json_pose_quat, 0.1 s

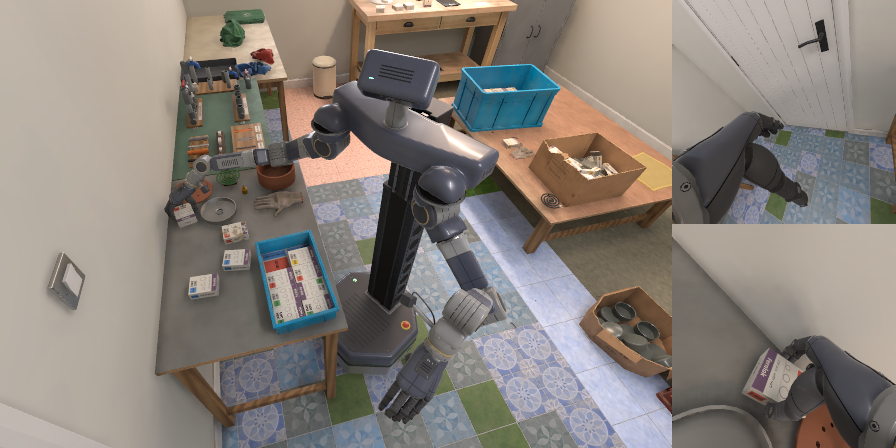R 514 -639 30, 12 -3 -99, 97 -22 12, 71, tips 15 2 124, 24 88 125, 6 89 126, -10 40 66, -22 39 60. L 463 424 266, 10 -15 -98, -98 -21 -7, 96, tips 15 12 123, 21 -106 124, 4 -106 125, -13 -107 122, -28 -104 102. Base. Camera 740 505 1070, -47 -48 -74, -73 68 1
{"right": {"position": [0.514, -0.639, 0.030], "rotation": [0.050, 0.780, 0.622, 0.037], "gripper": 0.071, "thumb": [0.015, 0.002, 0.124], "index": [0.024, 0.088, 0.125], "middle": [0.006, 0.089, 0.126], "ring": [-0.010, 0.040, 0.066], "little": [-0.022, 0.039, 0.060]}, "left": {"position": [0.463, 0.424, 0.266], "rotation": [0.027, 0.773, -0.628, 0.087], "gripper": 0.096, "thumb": [0.015, 0.012, 0.123], "index": [0.021, -0.106, 0.124], "middle": [0.004, -0.106, 0.125], "ring": [-0.013, -0.107, 0.122], "little": [-0.028, -0.104, 0.102]}, "base": [0.000, 0.000, 0.000]}

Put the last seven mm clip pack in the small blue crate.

{"right": {"gripper": 0.054, "thumb": [0.015, 0.015, 0.124], "index": [0.023, 0.085, 0.125], "middle": [0.006, 0.084, 0.125], "ring": [-0.010, 0.040, 0.064], "little": [-0.021, 0.039, 0.058]}}
